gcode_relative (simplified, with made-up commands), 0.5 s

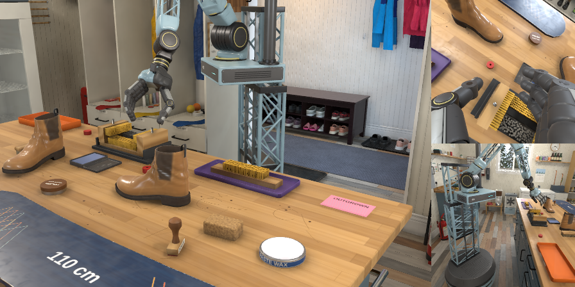R 519 563 167, 36 49 -79, 90 -39 17, 79, tips 0 -55 176, 30 47 178, 0 47 178, -30 48 178. Base. Camera 648 2029 530, -23 -92 -31, -97 25 -1

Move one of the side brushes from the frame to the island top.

G91 G1 X-5.2 Y-33.2 Z-13.5 A6.6 B7.1 C-23.5 S69.1
M100 (thumb) 0.0 13.1 0.0
M100 (index) 0.0 -4.8 0.1
M100 (middle) 0.0 -5.1 0.1
M100 (ring) 0.0 -5.5 0.0
